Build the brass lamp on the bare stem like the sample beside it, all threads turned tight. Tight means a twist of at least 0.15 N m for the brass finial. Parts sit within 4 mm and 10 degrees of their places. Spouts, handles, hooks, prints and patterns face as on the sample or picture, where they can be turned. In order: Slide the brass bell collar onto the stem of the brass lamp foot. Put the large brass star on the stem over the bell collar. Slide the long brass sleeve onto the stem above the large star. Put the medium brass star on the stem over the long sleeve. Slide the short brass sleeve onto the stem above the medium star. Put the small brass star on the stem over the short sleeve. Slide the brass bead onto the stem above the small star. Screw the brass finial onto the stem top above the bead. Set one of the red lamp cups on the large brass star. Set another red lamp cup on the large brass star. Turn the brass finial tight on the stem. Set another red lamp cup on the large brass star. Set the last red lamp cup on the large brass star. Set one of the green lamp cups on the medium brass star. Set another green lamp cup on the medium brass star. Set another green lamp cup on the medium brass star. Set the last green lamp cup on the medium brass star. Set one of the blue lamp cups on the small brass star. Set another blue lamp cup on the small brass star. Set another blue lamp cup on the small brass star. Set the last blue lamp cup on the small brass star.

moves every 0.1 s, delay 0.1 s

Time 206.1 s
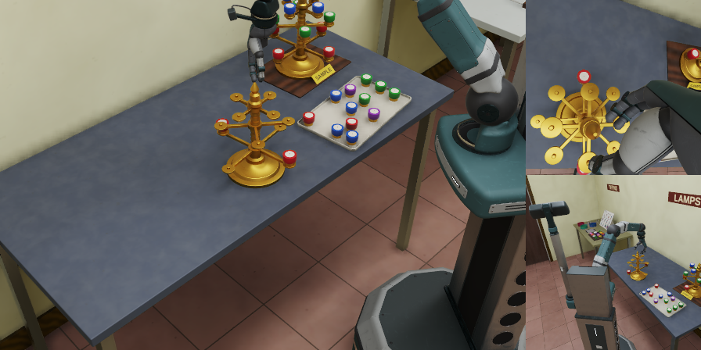C541 R501735617507582443482557580047t515516624i524578625m507578625e585654589

R542522525506492508500t501508499i499496500m500496499
R542526525507492508500t500499500i500499500m499500500
R542529524507492507500m500500501
R541531524508492507500m500501500
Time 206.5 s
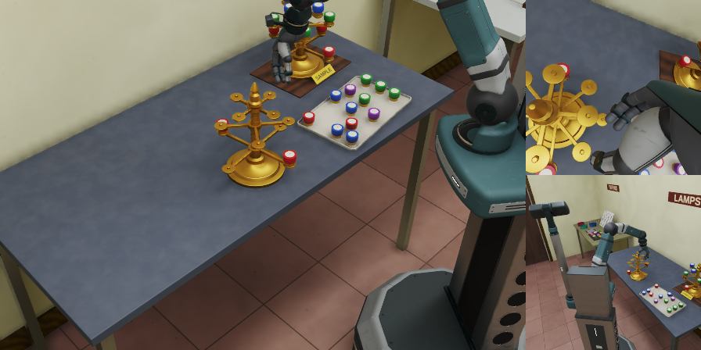C541 R518746627504587451466547582042t515519624i523576625m506576625e597647589

R541532524509493507500
R541532523510493506500
R540532523510493505500
R540532524511494504500
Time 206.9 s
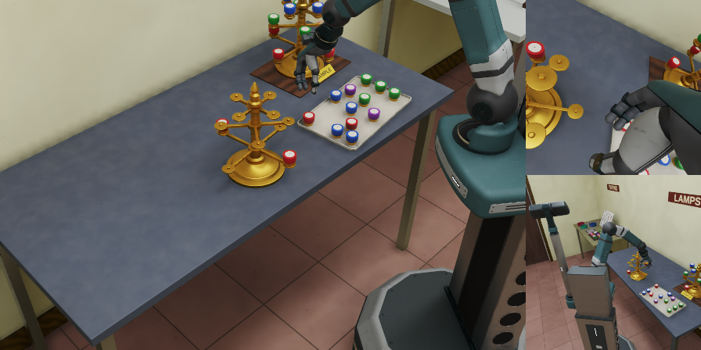C541 R535760636500594465454532583044t515517624i523576625m506576625e604645591

R541532524512495503500
R541532523512495503500
R540533523513496502500
R540534523513496501500
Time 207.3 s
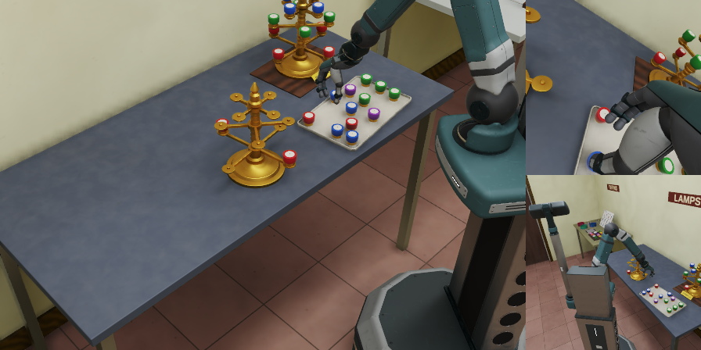C541 R552774646498598482447515584044t515517624i523576625m506576625e605646597

R539535522513496500500
R536536521512497499500
R526535515509498499500
R516531509505499499500
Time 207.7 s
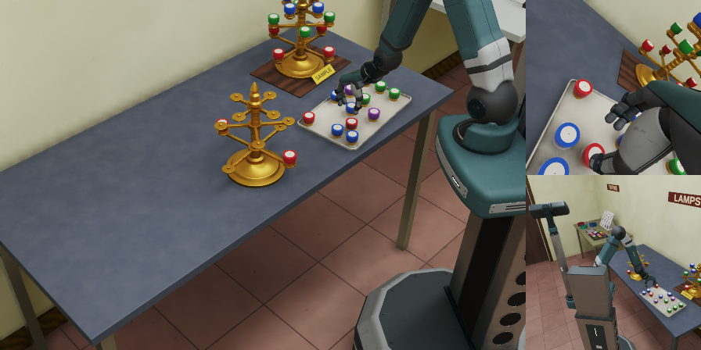C541 R566789654500600498444502583044t515517624i523576625m506576625e602653609

R507519505
R503507502501500500500
hold
hold
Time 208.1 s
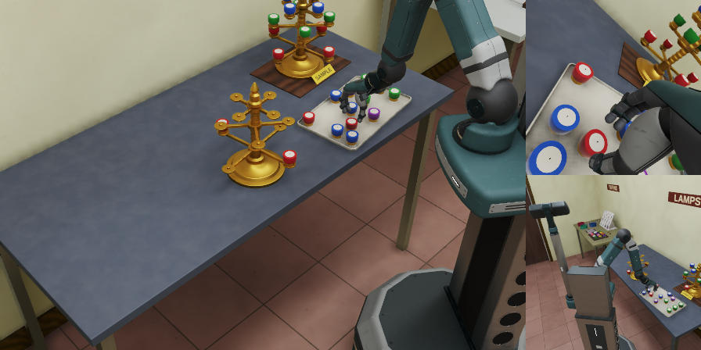C541 R567794655500600500443500582044t515517624i523576625m506576625e601657614

hold
hold
R500507501
R499515501
R499517501
